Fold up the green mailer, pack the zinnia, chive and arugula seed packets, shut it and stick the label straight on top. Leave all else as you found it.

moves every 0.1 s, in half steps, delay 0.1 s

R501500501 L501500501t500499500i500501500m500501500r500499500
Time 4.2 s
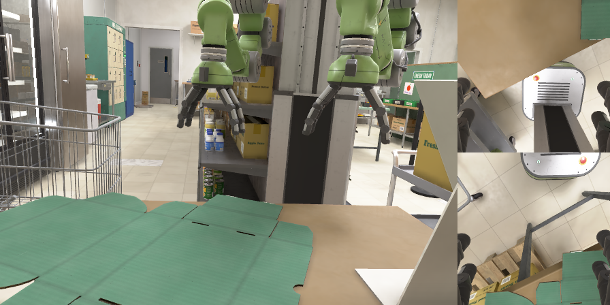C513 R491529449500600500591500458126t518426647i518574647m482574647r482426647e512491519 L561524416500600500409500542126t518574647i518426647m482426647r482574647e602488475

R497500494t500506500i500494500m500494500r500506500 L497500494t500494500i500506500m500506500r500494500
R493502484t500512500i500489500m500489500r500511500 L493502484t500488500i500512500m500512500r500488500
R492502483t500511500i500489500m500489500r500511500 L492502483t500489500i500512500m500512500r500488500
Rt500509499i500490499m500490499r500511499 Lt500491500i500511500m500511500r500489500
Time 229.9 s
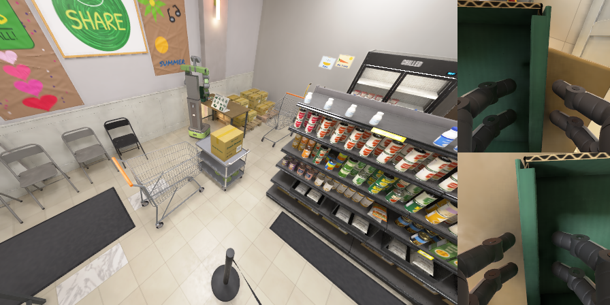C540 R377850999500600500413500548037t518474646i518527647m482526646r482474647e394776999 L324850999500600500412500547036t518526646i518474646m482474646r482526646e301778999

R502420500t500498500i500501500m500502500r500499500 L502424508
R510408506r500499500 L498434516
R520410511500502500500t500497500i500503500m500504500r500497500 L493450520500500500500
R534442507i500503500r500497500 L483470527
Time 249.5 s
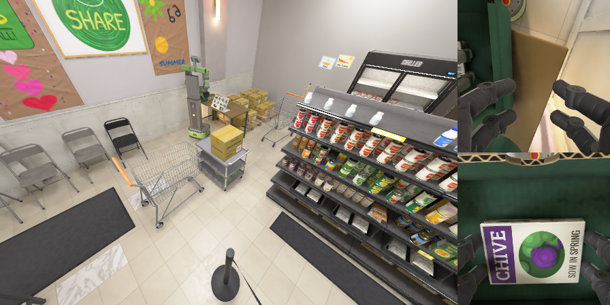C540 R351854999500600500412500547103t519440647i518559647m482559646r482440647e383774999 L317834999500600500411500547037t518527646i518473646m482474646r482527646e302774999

Rt500495500i500505500m500505500r500495500
Rt500496500
Rr500498500
hold
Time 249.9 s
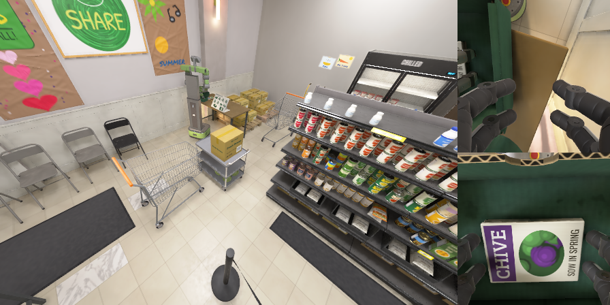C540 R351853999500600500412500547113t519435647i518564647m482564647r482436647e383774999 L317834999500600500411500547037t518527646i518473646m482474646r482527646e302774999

hold
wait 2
R500470498t500501500e502500494
R500442498m500499500e504496492
R500428498t500505500i500494501m500493501r500506501
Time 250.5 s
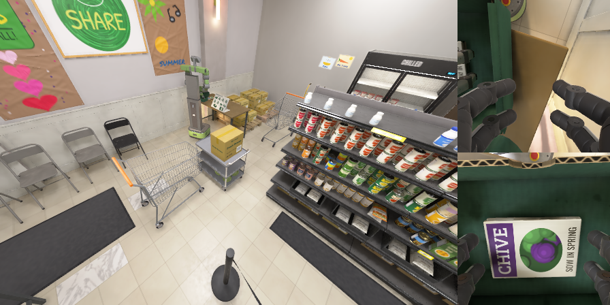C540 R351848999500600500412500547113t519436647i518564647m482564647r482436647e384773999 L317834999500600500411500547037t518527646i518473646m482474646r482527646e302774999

R506430496t500501500i500499500m500499500r500501500
R529434481500504500500t500503501i500495501m500495501r500505501
R555442466500508500500t500499500i500502500m500503500r500498500
R573460458498510500500
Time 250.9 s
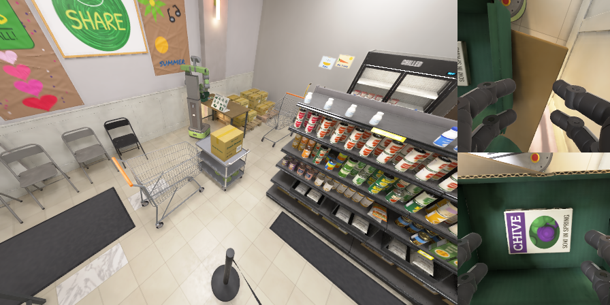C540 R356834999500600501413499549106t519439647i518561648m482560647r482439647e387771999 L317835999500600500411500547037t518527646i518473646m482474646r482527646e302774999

R581476456498512500500i500502499
R587488455498512498500i500501499r500499499
R589492457500510498500
R589496457500510498500
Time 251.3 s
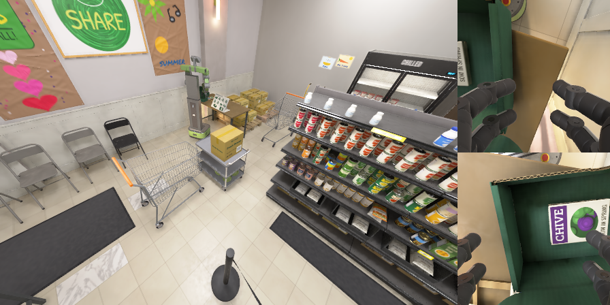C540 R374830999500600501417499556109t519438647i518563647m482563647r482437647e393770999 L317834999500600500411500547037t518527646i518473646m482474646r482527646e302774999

R591500459500510498500
R597506461498510498500
R603514463498510500500
R605518467500512500500
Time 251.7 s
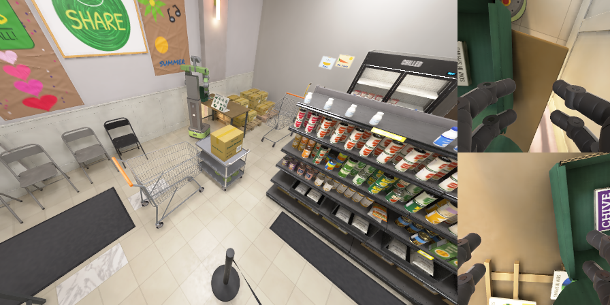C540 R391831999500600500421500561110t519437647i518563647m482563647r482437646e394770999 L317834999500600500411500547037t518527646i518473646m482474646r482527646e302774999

R601518477500512498500
R588516491500510496500
R572512508500510498500t500499500i500501500r500499500
R561506534500510498500
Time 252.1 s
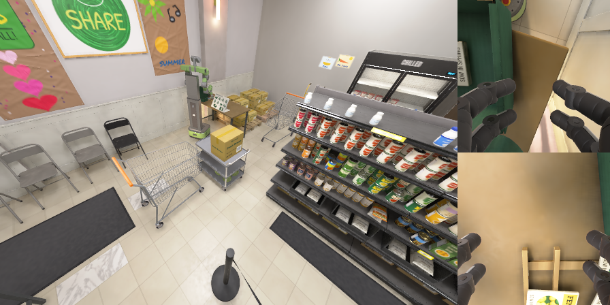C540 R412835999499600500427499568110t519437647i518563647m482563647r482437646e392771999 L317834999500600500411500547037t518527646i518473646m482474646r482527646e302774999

R558500558500510498500t500498500i500502500m500502500r500498500
R556498578500510498500
R555498586500510498500t500498500i500502500m500503500r500498500
R539498587502510498500
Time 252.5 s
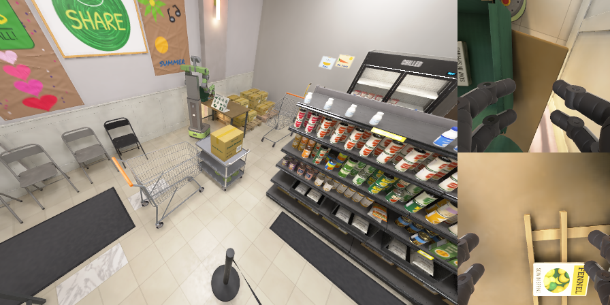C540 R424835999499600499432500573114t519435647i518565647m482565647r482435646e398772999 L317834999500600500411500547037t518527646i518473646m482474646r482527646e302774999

R521500585502512498500t500498500i500502500m500502500r500498500e526498581 Le500498500
R495506588502512498500
R475510593502510500500t500498500i500502500m500501500r500498500
R465512591502510500500
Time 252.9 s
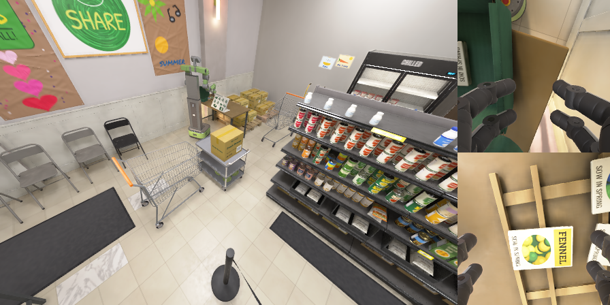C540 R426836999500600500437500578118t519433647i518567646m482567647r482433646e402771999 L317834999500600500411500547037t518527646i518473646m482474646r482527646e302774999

R461512587502510500500t500499500i500501500m500501500
R458512579502508500500
R458512573502508500500t500499500i500501500m500501500r500499500
R456514567502510500500
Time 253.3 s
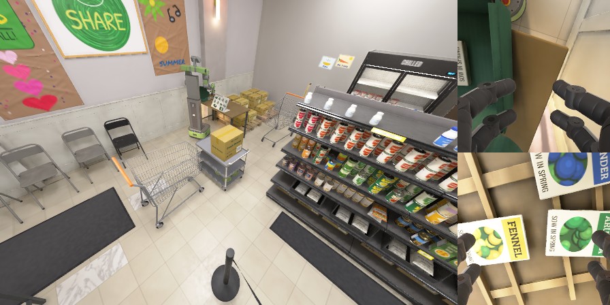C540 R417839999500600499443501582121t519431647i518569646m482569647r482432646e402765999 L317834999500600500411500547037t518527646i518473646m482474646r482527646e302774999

R458512559502510500500
R471506535
hold
hold
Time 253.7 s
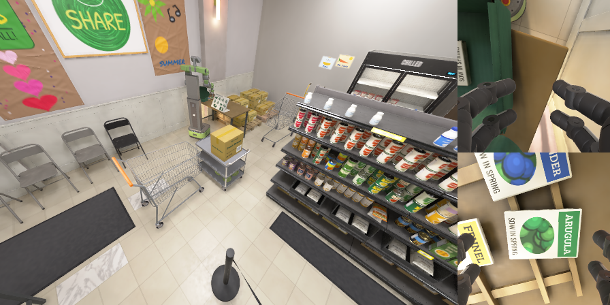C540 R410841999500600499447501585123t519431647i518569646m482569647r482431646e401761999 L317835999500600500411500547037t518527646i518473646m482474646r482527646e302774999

hold
hold
R500500498
R496512504
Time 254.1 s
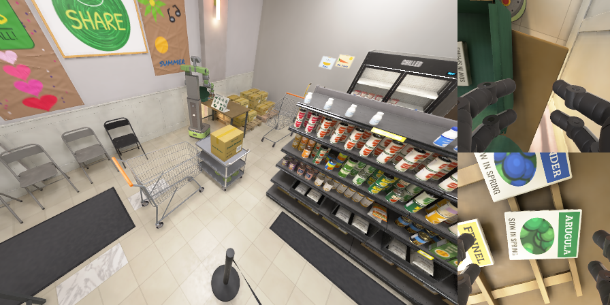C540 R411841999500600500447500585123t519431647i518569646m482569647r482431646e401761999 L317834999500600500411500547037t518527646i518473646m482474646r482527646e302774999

R486532514
R484546514500498500500t500502500i500497501m500499500r500503501
R490552508t500506501i500491502m500493502r500509502
R498542500t500502500i500497500m500498500r500503500
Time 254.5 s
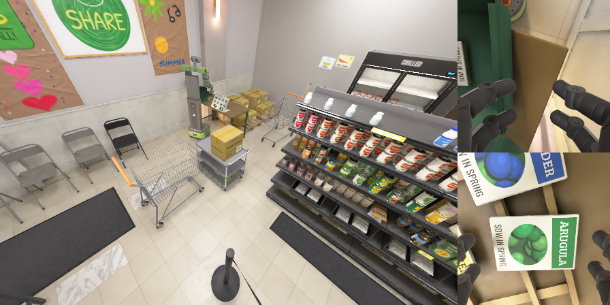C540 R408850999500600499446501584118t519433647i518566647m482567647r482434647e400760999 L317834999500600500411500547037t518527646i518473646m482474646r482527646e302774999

R500520496t500502501i500497501m500497501r500503501
Rt500505501i500494501m500493501r500507501
R500498496t500499500i500499500m500501500r500501500
Rt500503501i500494501m500495501r500506501
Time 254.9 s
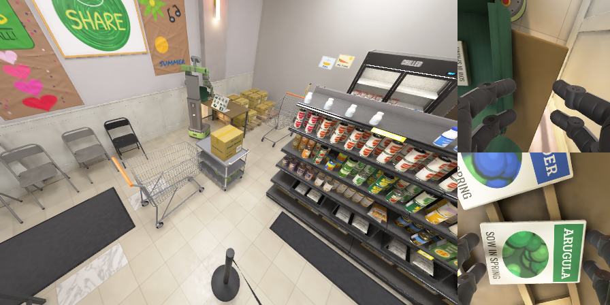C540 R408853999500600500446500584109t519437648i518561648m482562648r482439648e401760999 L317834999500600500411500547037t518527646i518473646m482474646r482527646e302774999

Rt500501499i500500499m500500499r500500499
Rt500508499i500495499m500494499r500501499
Rt500503499i500503499m500500499r500497499
Rt500501500i500498500m500499500r500504500
Rt500504501i500491502m500494502r500510502
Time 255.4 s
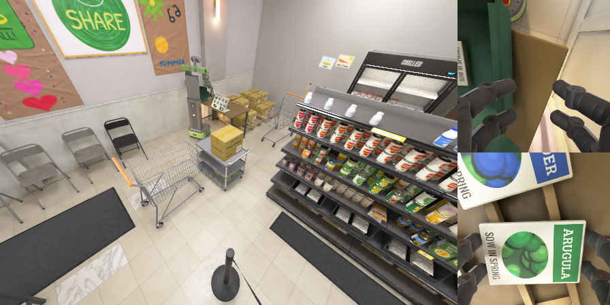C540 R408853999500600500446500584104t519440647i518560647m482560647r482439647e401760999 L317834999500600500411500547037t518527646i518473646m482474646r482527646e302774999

Rt500510501i500484501m500486501r500517501
hold
R500492498m500488501
R500480498
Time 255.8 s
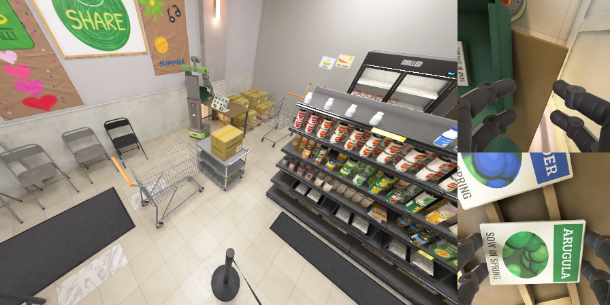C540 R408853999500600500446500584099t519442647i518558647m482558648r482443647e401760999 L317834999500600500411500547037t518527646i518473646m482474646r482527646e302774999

R500464498
R500450496
R500454496
R500474498
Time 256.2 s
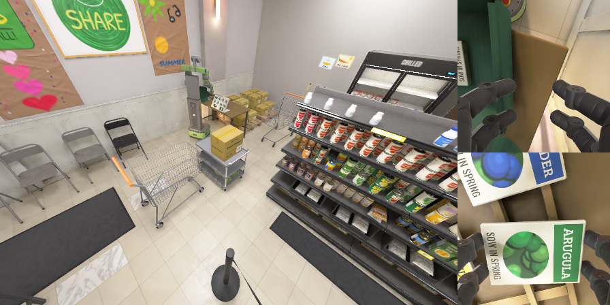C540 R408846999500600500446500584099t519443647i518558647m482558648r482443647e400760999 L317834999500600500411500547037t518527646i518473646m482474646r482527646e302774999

hold
hold
R502498498
hold
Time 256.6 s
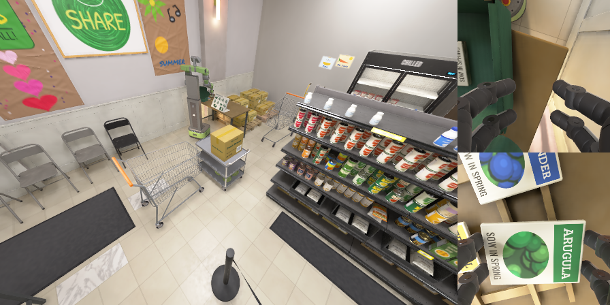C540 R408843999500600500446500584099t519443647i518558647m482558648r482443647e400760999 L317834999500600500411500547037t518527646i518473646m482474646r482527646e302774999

hold
R529496463500496500500
R558494430500492500500
R567494408500490500500
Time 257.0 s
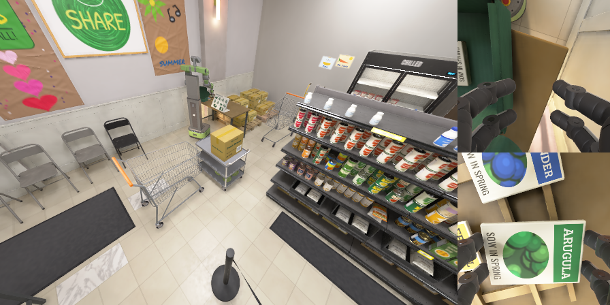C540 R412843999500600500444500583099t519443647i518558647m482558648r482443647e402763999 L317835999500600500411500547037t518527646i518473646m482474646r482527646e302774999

R559494406500488500500
R547496405500488500500
R537496405500490500500
R527496399498490500500e489530412 Le500498502
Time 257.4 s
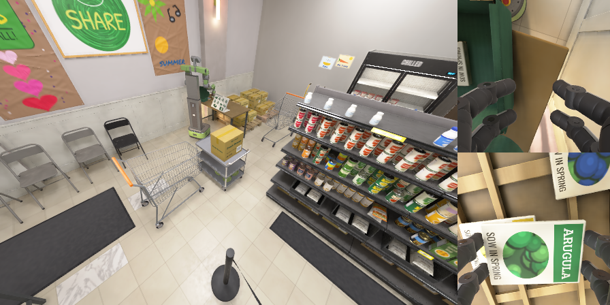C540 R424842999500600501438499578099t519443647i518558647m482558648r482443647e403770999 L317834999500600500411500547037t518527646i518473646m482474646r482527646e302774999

R517498393498488498500
R497498396498488498500
R477496399498490500500
R455490403498490500500
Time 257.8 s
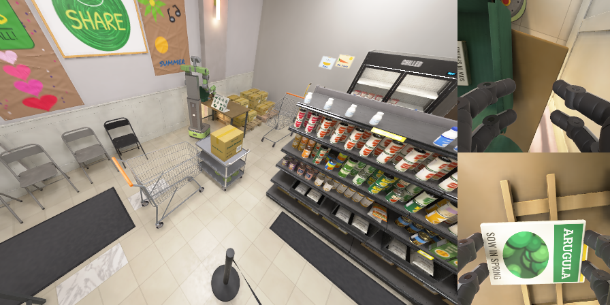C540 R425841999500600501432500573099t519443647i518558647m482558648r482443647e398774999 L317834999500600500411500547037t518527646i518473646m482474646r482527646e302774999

R439486410498488500500
R432480426498488500500
R428476446500490502500
R415470475500490502500
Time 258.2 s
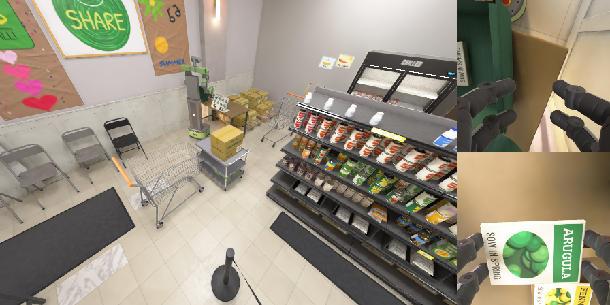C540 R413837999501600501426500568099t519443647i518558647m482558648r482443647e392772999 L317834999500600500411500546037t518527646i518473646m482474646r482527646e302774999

R402466497498488500500
R396472517498488500500
R397482527498488502500
R397490537500490502500
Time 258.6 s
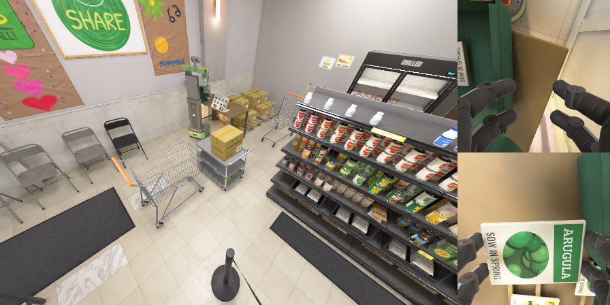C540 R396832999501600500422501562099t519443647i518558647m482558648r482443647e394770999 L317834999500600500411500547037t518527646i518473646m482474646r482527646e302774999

R399494543500490502500
R401498545500490502500
R403498547500488502500
R405502547500488502500
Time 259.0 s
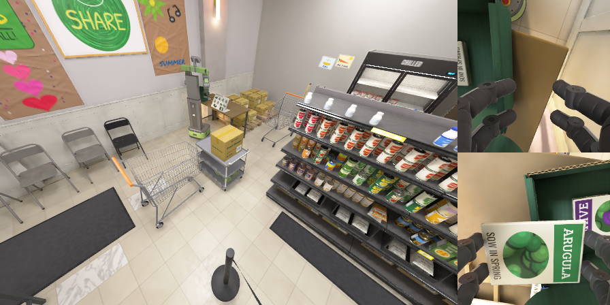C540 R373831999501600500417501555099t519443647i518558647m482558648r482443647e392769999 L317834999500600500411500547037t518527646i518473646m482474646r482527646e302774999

R409504545500490502500
R415512541500490502500
R425524536502492502500
R453550523502494502500
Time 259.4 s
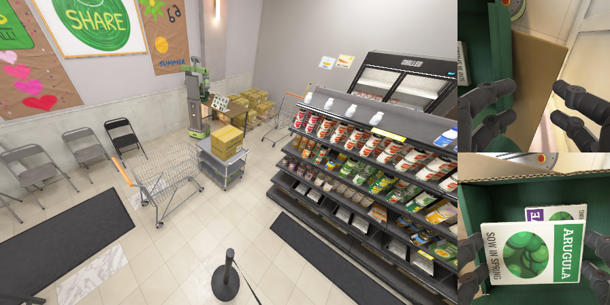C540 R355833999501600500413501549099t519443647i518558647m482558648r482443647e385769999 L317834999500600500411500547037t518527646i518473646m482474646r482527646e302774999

R480574509
R496576500
R500562498
R500542498
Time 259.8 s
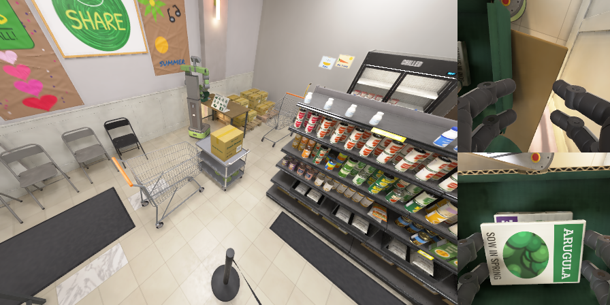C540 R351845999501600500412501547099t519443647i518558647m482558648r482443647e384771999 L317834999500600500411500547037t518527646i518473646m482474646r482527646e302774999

R500528498t500505500i500490501m500491501r500510501
R500516496t500502500i500497500m500497500r500503500
Rt500499500i500501500m500501500r500499500
Rt500499500i500501500m500501500r500499500
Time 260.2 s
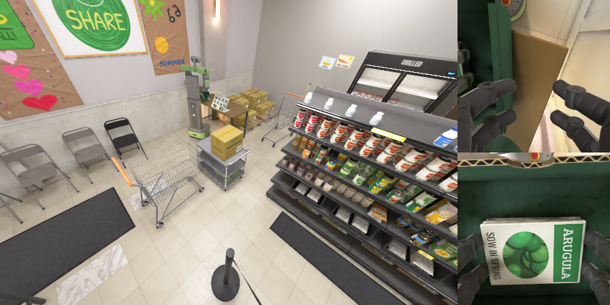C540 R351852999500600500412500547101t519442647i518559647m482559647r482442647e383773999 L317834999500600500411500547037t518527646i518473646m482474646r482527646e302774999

R502498498t500498500i500502500m500502500r500498500
Rt500498500i500502500m500502500r500498500
Rt500496500i500504500m500504500r500496500
Ri500503500m500503500r500497500
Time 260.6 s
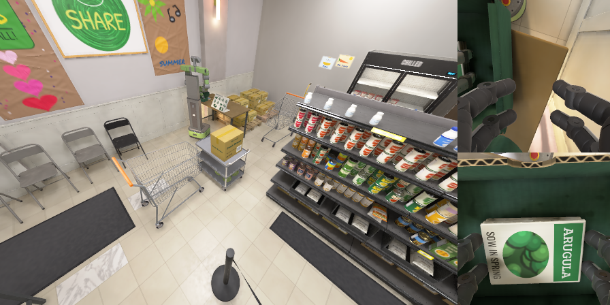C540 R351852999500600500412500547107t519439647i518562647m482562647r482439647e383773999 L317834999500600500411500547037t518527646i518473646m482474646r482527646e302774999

Rt500497500r500497500
hold
Ri500501500
hold
Rr500499500
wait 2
R500470498t500502500i500498500m500499500r500502500
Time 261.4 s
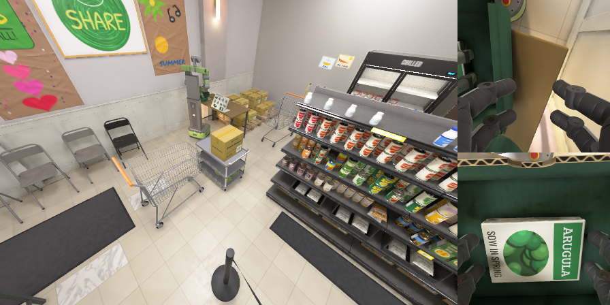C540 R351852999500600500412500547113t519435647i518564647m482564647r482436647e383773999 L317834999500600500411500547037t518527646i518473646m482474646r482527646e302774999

R500442498t500506500i500492501m500493501r500508501e504494492 Le500498500
R502422496t500505499i500496499m500497499r500503499
R508422490t500506499i500495499m500495499r500505499
R517430481t500508500i500492499m500493499r500508499
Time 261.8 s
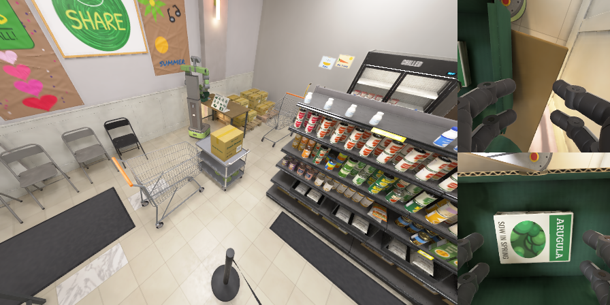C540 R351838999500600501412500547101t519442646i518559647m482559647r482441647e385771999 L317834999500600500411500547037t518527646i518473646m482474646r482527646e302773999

R525444475t500508500i500488500m500489500r500512500
R521468481t500507500i500487500m500488500r500512500
R510488492t500506500i500487500m500488500r500512500
Rt500506500i500488500m500489500r500512500
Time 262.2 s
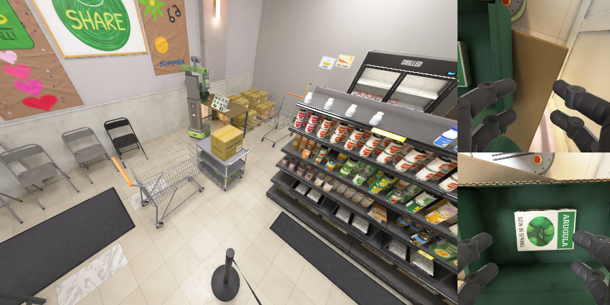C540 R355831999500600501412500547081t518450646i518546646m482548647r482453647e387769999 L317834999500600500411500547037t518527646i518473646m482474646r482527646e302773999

Rt500506500i500488500m500488500r500512500
Rt500507500i500488500m500488500r500512500
Rt500508500i500488500m500488500r500512500
Rt500510500i500495500m500489500r500506500 B499501500
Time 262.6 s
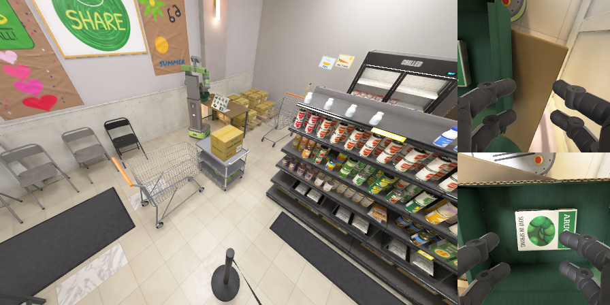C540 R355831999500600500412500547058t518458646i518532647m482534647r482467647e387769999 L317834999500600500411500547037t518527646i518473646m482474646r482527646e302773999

Rt500512500i500495500m500495500r500505500 B494504498
Rt500512500i500497500m500496500r500504500 B485511494
Rt500501500i500495499m500495499r500505499 B474519490
Rt500504499i500489498m500489498r500511498 B464526487
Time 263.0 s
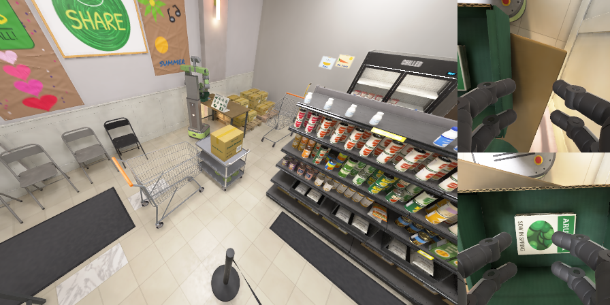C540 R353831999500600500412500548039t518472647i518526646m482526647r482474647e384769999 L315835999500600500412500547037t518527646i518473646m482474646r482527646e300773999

Rt500501500i500500501m500499500r500501500 B456531485
Rt500505499i500497499m500497499r500503499 B450535483
R498498498500500500500t500501501i500505501m500505501r500496501 B447538481
Rt500502501r500497501 B446539481
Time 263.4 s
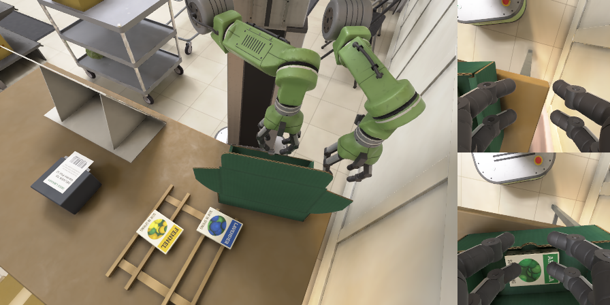C557 R532643351500600499596500471032t518474646i518521646m482521646r482479646e484582411 L575647332500600500596500472037t518527646i518473646m482474646r482527646e572586407

B447539481
Rt500501500 B451536482
B456533483
B463527486
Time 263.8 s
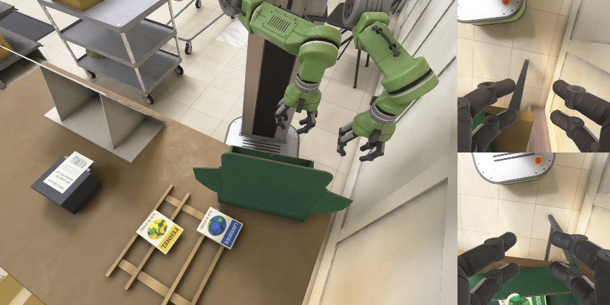C557 R546643369500600500594500466034t518475647i518525647m482525647r482476647e503582432 L588647348500600500594500467037t518527646i518473646m482474646r482527646e589586423

B471521490
B481513494
B491506497
hold
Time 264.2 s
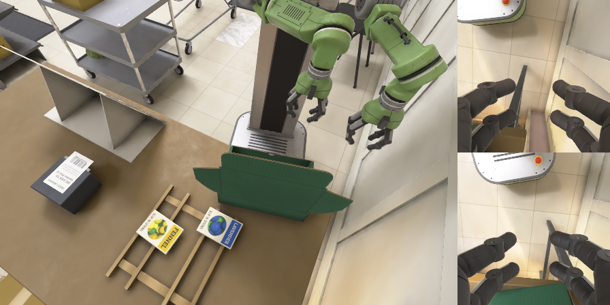C557 R555643379499600499593500463034t518475647i518525647m482525647r482476647e514582445 L596647356499600499593500464037t518527646i518473646m482474646r482527646e601586432

hold
hold
hold
R505498505
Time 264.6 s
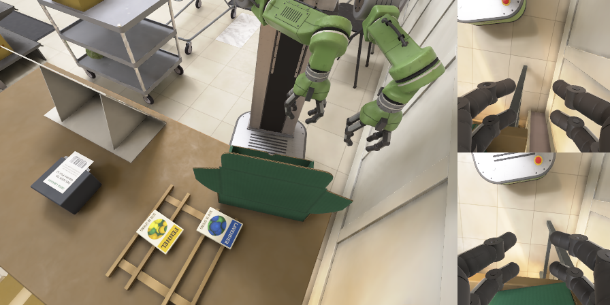C557 R553643377500600500593500463034t518475647i518525647m482525647r482476647e514582444 L594647355500600500593500464037t518527646i518473646m482474646r482527646e600586432

hold
hold
hold
hold
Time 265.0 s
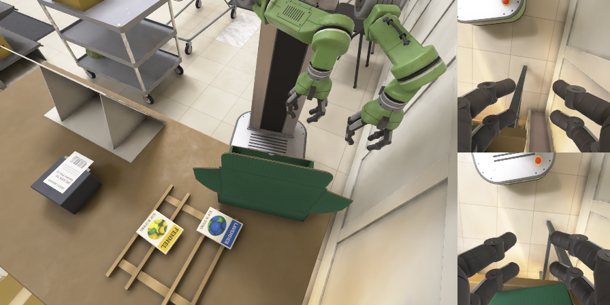C557 R554643378500600500593500463034t518475647i518525647m482525647r482476647e514582444 L595647355500600500593500464037t518527646i518473646m482474646r482527646e600586432

R498502502 L498502502
R500510502e500512500 L500510502e500512500
R501524504e500526500 L501524504e500526500
R501538504e500538500 L501538504e500538500
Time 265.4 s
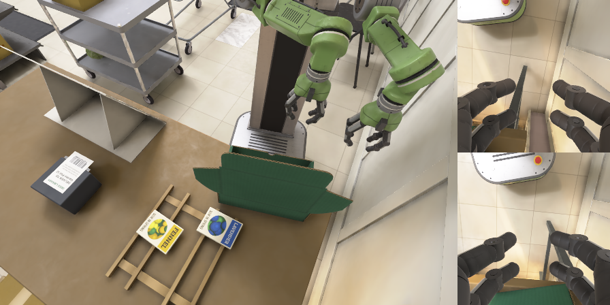C557 R554646378500600500593500463034t518475647i518525647m482525647r482476647e514584444 L595650355500600500593500464037t518527646i518473646m482474646r482527646e600589432

R500550502e500544500 L500548502e500544500
R498554502e500548500 L498552500e500548500
R498550502e500548500 L500550502e500548500
R500544502e500546500 L500544502e500546500
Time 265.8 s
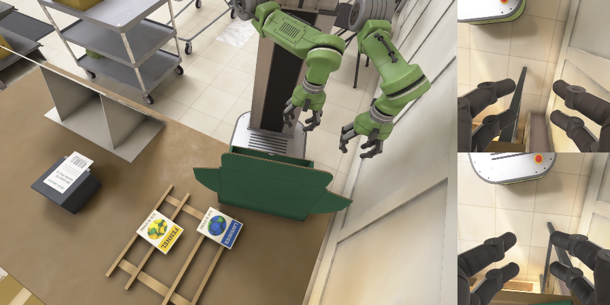C557 R554656378500600500593500463034t518475647i518525647m482525647r482476647e514591444 L595659355500600500593500464037t518527646i518473646m482474646r482527646e600596432

R500544502e500546500 L500544502e500546500
R500544502e500546500 L500544502e500546500
R500546502e500546500 L499546504e500546500
R500544502e500546500 L500542502e500546500
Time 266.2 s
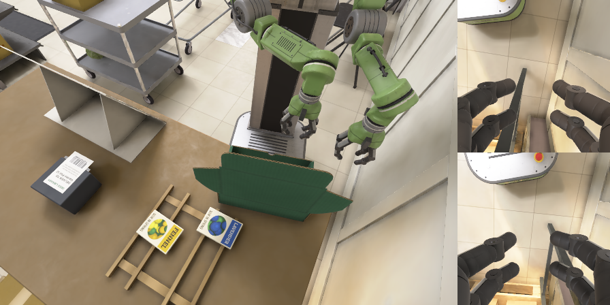C557 R554665378500600500593500463034t518475647i518525647m482525647r482476647e514601444 L595669355500600500593500464037t518527646i518473646m482474646r482527646e600606432

R500544502e500546500 L500544502e500546500
R500542502e500546500 L500542502e500546500
R500536502e500544500 L500536502e500544500
R500522502e500534500 L500522502e500534500
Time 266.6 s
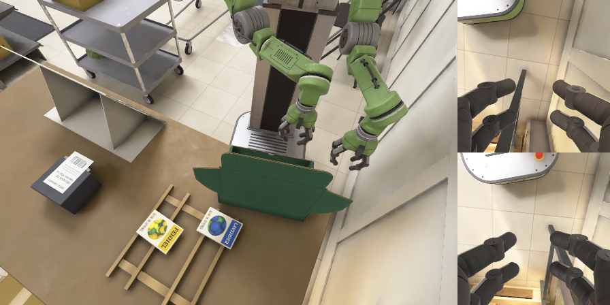C557 R554676378500600500593500463034t518475647i518525647m482525647r482476647e514613444 L595679355500600500593500464037t518527646i518473646m482474646r482527646e600617432

R500508502
L500500502
hold
hold
